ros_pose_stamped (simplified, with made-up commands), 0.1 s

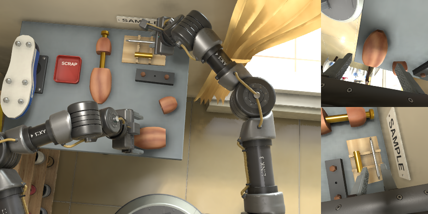R 752 -129 91, 33 31 -89, 93 -27 25, 28. L 456 -25 88, -8 -42 -90, 98 -18 0, 96. Base. Camera 255 -38 1286, 22 -6 -97, -20 -98 1
right_pose: {position: {x: 0.7520, y: -0.1293, z: 0.0908}, orientation: {x: -0.762, y: -0.603, z: -0.233, w: 0.020}}
right_gripper: {position: 0.0281}
left_pose: {position: {x: 0.4556, y: -0.0247, z: 0.0880}, orientation: {x: 0.750, y: 0.624, z: -0.170, w: 0.138}}
left_gripper: {position: 0.0960}
base: {forward: 0.0000, left: 0.0000, turn_left: 0.000}

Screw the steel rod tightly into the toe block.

right_pose: {position: {x: 0.7572, y: -0.1249, z: 0.0771}, orientation: {x: -0.762, y: -0.603, z: -0.234, w: 0.018}}
left_pose: {position: {x: 0.4546, y: -0.0300, z: 0.0785}, orientation: {x: 0.751, y: 0.623, z: -0.170, w: 0.140}}
base: {forward: 0.0001, left: 0.0000, turn_left: 0.000}
